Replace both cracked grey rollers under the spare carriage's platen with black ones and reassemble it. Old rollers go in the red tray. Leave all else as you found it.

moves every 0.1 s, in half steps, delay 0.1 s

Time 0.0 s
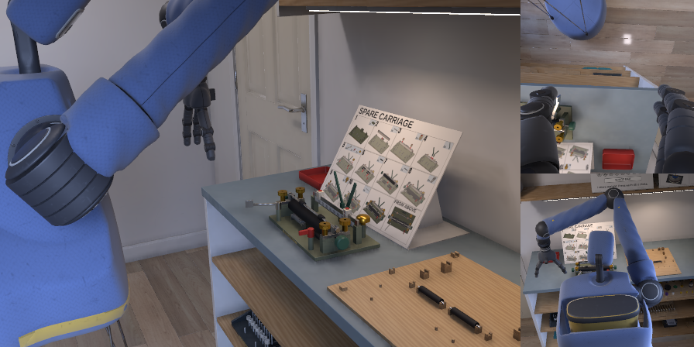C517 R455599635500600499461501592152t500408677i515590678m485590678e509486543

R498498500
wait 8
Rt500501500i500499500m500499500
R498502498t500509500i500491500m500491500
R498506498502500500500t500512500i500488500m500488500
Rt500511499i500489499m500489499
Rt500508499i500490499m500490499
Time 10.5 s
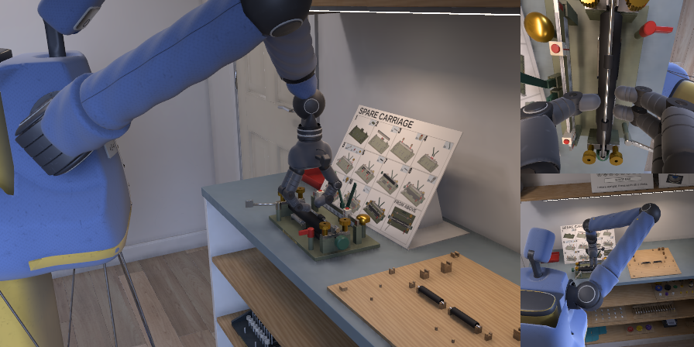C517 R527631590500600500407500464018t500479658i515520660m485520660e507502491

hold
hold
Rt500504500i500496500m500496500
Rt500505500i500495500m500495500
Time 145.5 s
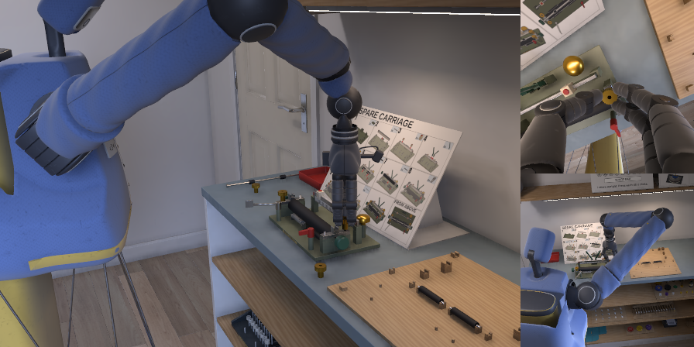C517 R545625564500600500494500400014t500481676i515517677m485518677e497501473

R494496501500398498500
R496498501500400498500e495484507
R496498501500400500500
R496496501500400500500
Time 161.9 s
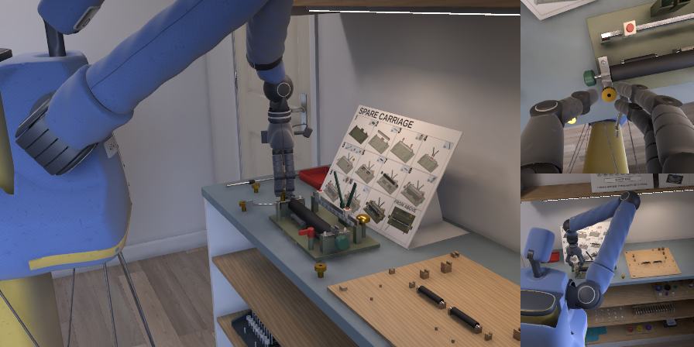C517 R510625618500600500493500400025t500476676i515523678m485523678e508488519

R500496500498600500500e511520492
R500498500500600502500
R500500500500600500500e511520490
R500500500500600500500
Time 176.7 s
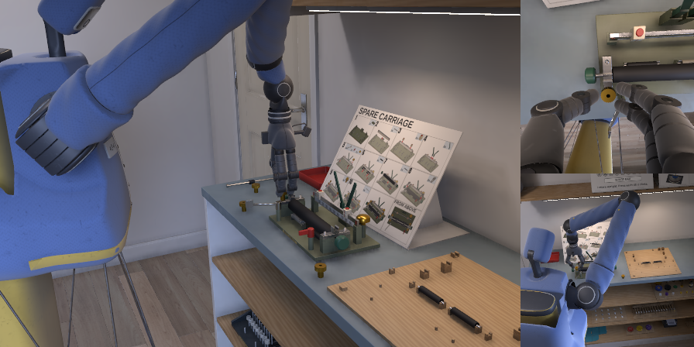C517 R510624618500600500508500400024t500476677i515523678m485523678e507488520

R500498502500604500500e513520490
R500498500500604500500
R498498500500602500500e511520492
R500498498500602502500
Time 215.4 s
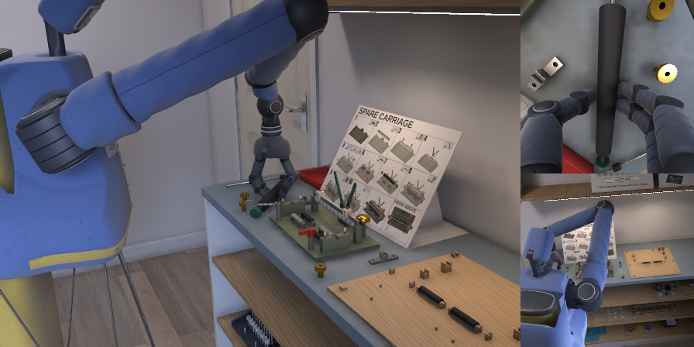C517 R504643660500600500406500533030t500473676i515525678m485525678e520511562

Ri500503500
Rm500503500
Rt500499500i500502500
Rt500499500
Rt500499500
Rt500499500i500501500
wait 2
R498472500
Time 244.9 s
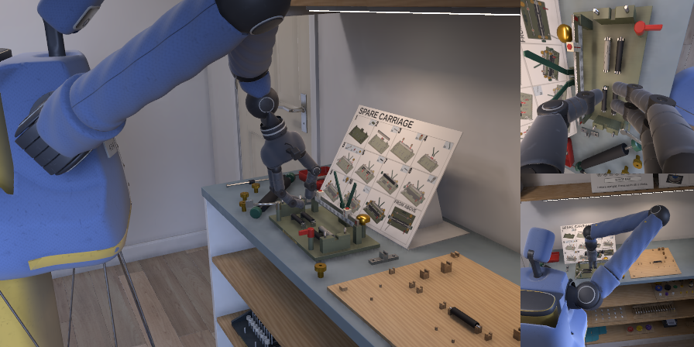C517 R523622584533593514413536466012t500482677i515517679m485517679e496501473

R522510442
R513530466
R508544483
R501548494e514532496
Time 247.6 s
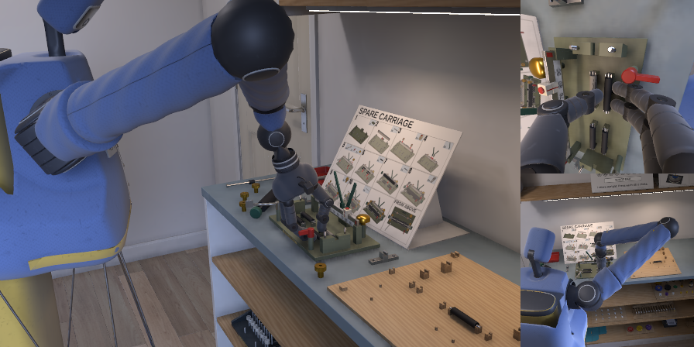C517 R528638575533593513413536466012t500482677i515517679m485516679e498515465

R498506502
R498502502
R498496502
Rt500500499
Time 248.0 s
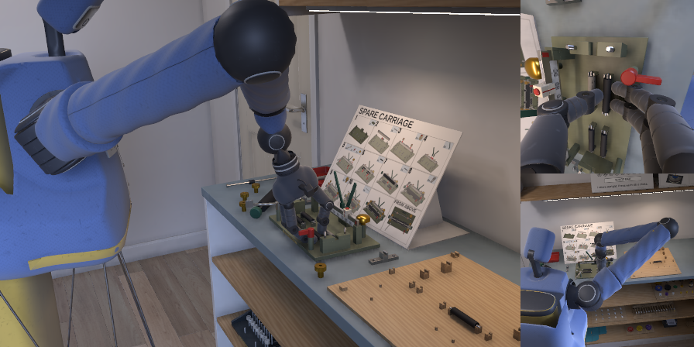C517 R528639575533593513413536466011t500482677i515516678m485516678e499516465

hold
hold
hold
Rt500500501
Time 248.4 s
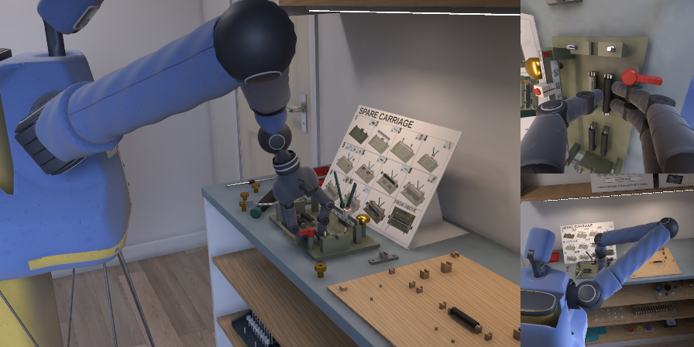C517 R528639575533593513413536466011t500482676i515516678m485516679e499516465

Rt500501501i500496500m500496500
Rt500504501i500494500m500494500
Rt500505500m500494500
Rt500502499i500498499m500498499
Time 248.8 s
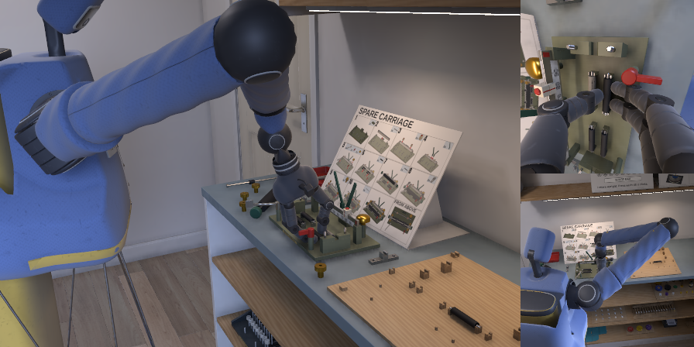C517 R528639575533593513413536466008t500483677i515514679m485514679e499516465

Rt500504497i500496497m500496497
Rt500505497
Ri500496498m500496498
hold
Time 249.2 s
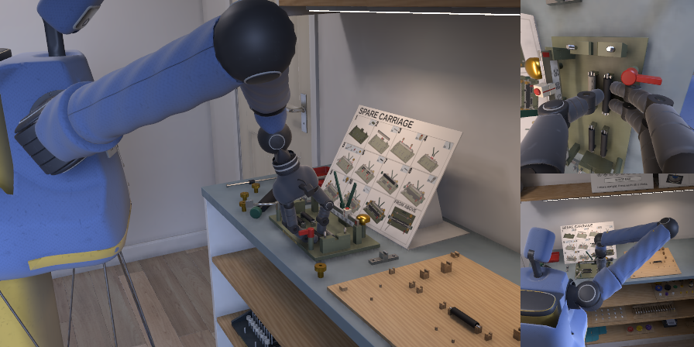C517 R528639575533593513413536466008t500484676i515514678m485514678e499516465

Rt500504499
hold
hold
R498490502
R498480502
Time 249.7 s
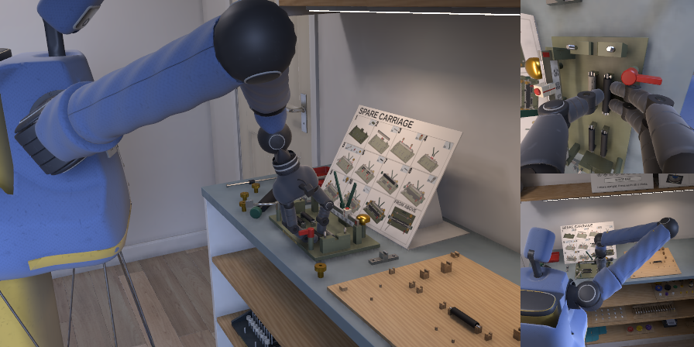C517 R528639575533593513413536466008t500484677i515514678m485514678e499515465

R496464503
R496450503
R493436507e477466493
R490430516e478458503
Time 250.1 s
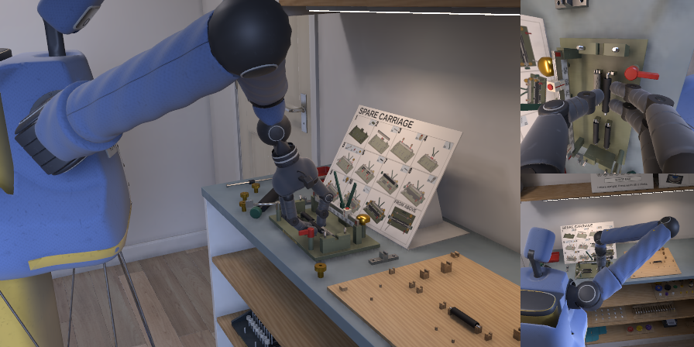C517 R528631575533593513413536466008t500484677i515514678m485514678e495510464

R479444537498500502500e498458529
R468464559497500507500e519462558
R457482581495500509500e535460588
R447492595496498511500e542464607
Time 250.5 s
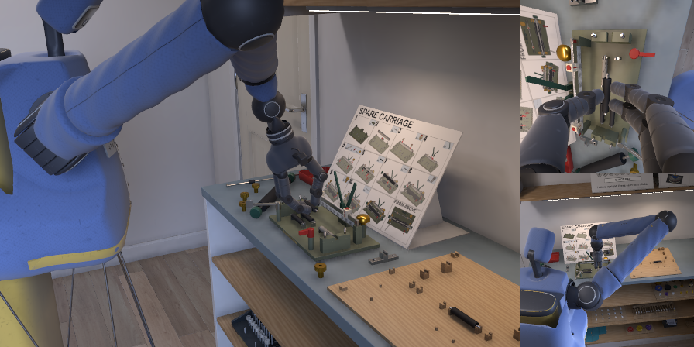C517 R523622584531594512412533465008t500484677i515514678m485514678e498500476

R440496602496498511500e543468615
R440498604497498510500e537474618
R440498602497498510500e531480617
R440496602497498510500e527484615
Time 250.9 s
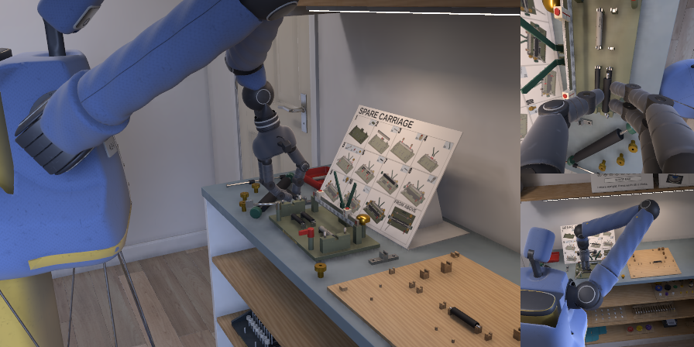C517 R511622605524597509410526464008t500484677i515514678m485514678e506493503

R440498602496498511500e525488616
R440498604496498511500e521492616
R441498606497498510500e516496613
R442498603497498510500e512500607
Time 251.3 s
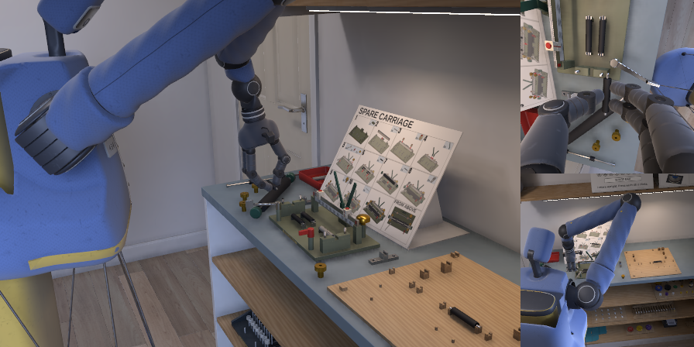C517 R500621623518598506409519462008t500484677i515514678m485514678e509490523

R442496601497498510500e507504606
R440498602496498511500e505504604
R440498602497498510500e501508605
R440498602497498510500e499514601
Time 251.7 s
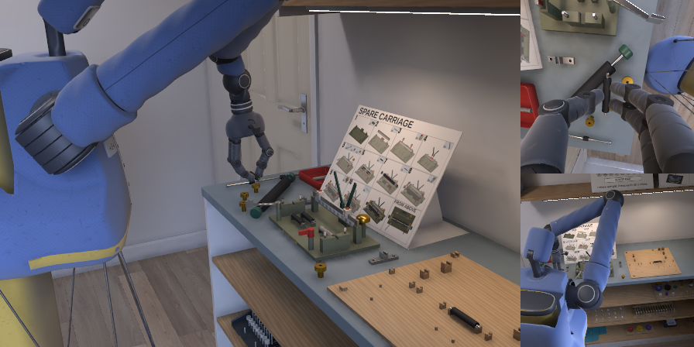C517 R488621644511599504409511461008t500483677i515514678m485514678e510489548

R442498599497498510500e494516600
R445502595497498510500e492518596
R458514575497500508500
R469528553499500506500
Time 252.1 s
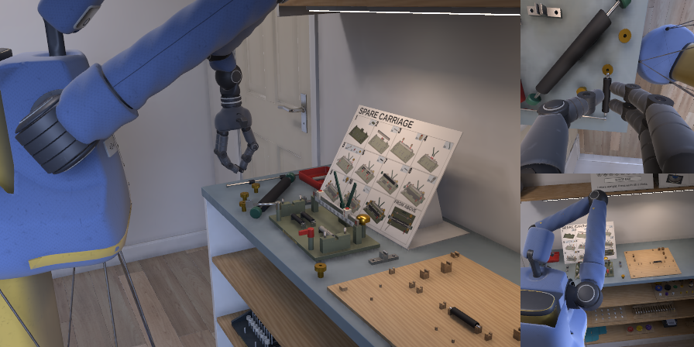C517 R477622665503600501409503459008t500483677i515514678m485514678e508491570

R480552531
R488570518
R495576509e518552530
R497568505500500500500e515544522
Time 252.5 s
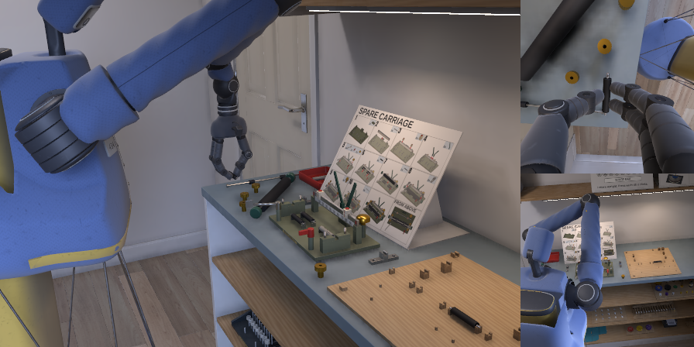C517 R472634673500600500409500459008t500483677i515514678m485514678e511502583

R496548501
R496528501i500498499m500497499
Rt500501500i500499500m500499500
R498502500t500499500i500501500m500501500
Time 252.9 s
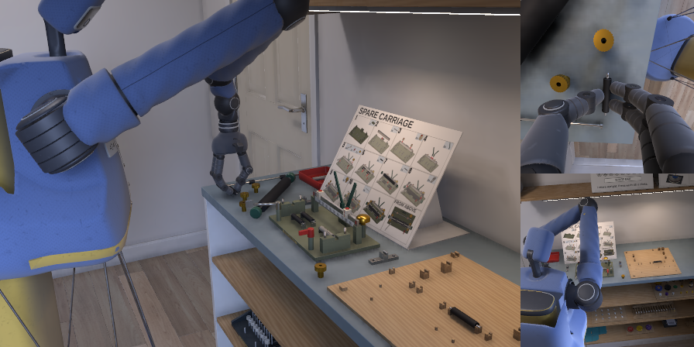C517 R472643673500600500409500459008t500483677i515514678m485514678e512506585

Rt500498500i500502500m500502500
Rt500497500i500503500m500503500
hold
Rt500499500
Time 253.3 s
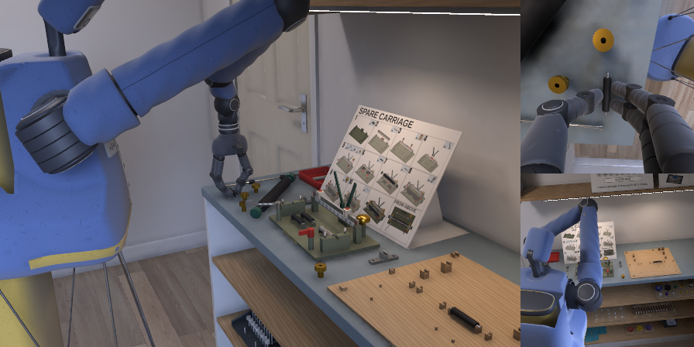C517 R472643673500600500409500459012t500481677i515516678m485516678e512506585

R498498500
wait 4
R498500500
hold
hold
Rt500501500
R496498501
R496494501
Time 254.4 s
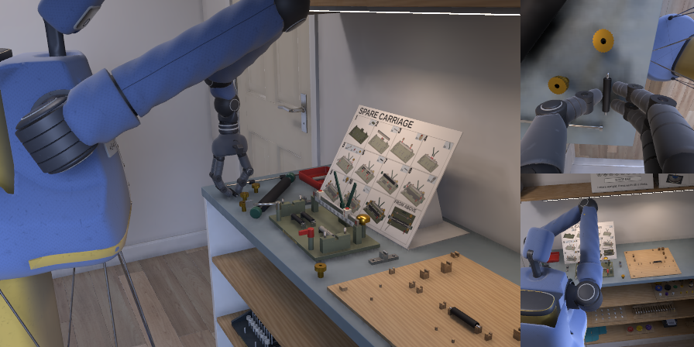C517 R472644673500600500409500459014t500481677i515517678m485517678e512506585

R498472500
R500446500
R505420491
R511410478e486442445
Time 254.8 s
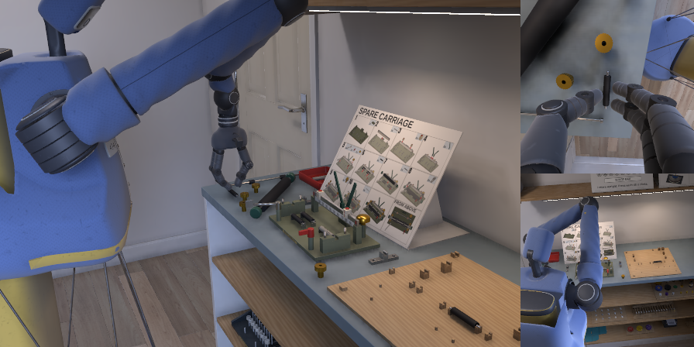C517 R472634672500600500409500459013t500481677i515517678m485517679e511501581

R524422458501500496500e490446429
R536446440503500493500e498458415
R549472420503502492500
R557486409503502492500
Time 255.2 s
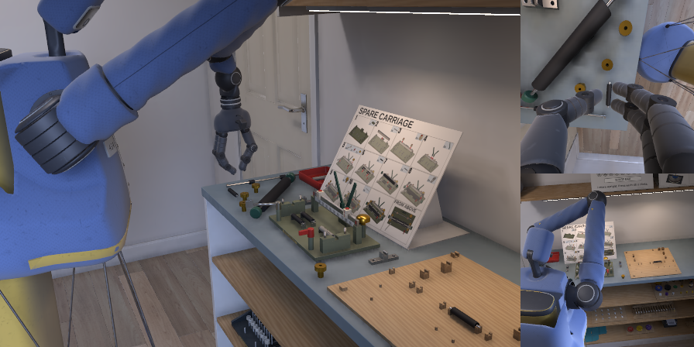C517 R478622663504600502409504459013t500481677i515517678m485517679e509492569

R559496405503502490500
R559498405504502489500e506496388
R557500407503502490500e502496391
R557498407503500490500e498500389
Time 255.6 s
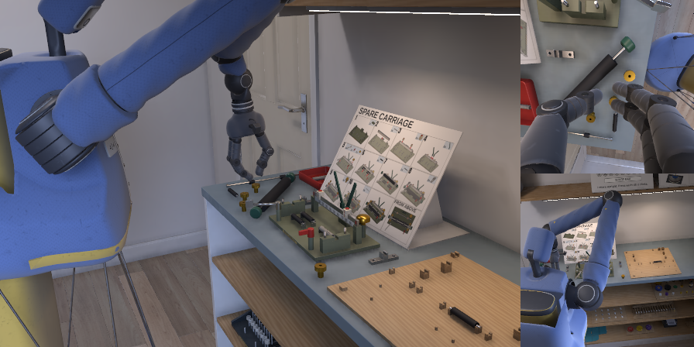C517 R491622643510599505409512461013t500481677i515517678m485517679e511490547

R559498405503500490500e495506385
R559498405503502490500e491510384
R559498405503502490500e489514382
R559498405503502490500e485518383
